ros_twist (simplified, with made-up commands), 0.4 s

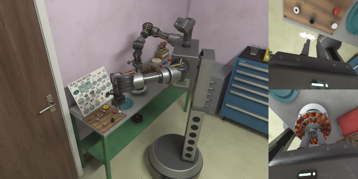R 461 -167 186, 0 0 -100, 72 -69 0, 26. L 475 330 133, -1 0 -100, -30 -95 0, 23. Base. Camera 31 1464 1121, 23 -80 -55, -96 -27 0

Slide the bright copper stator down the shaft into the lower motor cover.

right_twist: {linear: {x: -0.001, y: -0.001, z: -0.042}, angular: {x: 0.00, y: 0.00, z: 0.00}}
right_gripper: {position: 0.015}
left_twist: {linear: {x: 0.000, y: 0.000, z: 0.000}, angular: {x: 0.00, y: 0.00, z: 0.00}}
left_gripper: {position: 0.023}
cmd_vel: {linear: {x: 0.000, y: 0.000}, angular: {z: 0.000}}
